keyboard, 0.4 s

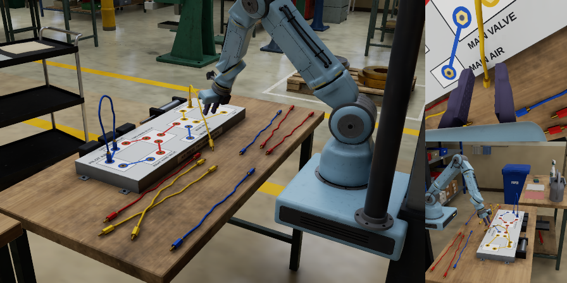R 4 565 1504, -30 92 27, 77 7 64, 26. Base. Camera 685, 0 42 91, 100 -1 0

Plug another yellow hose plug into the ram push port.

> d9 f15 s54 k8 e13 l4
